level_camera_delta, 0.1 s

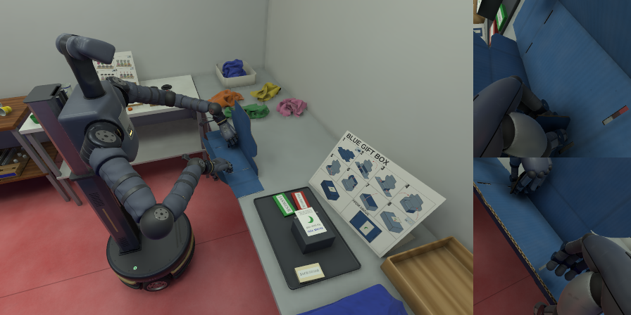R -89 820 815, 15 97 18, 63 -24 74, 44, tips 15 17 124, 21 76 125, 4 76 125, -12 77 122, -27 79 109. L -45 848 1073, 27 94 19, -40 -7 92, 0, tips 19 -36 124, 20 -49 125, 5 -44 122, -12 -44 120, -25 -48 109. Base. Camera 867, -1 66 75, 100 2 0

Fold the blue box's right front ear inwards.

R528482510510488493499t500500500i500500500m500500500r500500500l500499500 L499522504501500503500t500472488i499516493m500502499r500500500l497499500 B500500500
